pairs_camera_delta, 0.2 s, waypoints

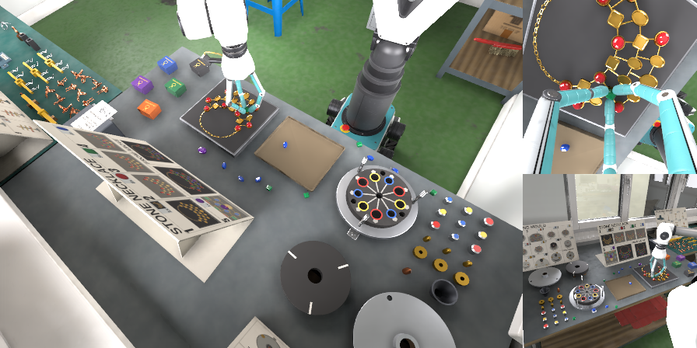R -48 -199 821, 7 46 88, 65 -69 31, 10, tips 0 -9 199, 10 6 199, -12 7 200. Base. Camera 668, -7 -46 -88

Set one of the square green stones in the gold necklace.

position x=+0 y=+1 z=+1 grip=-10 thumb thumb_x=+0 thumb_y=+2 thumb_z=-1 index index_x=-3 index_y=-1 index_z=-1 middle middle_x=+3 middle_y=-1 middle_z=-1 | base forward=+0 left=+0 turn_left=+0.0
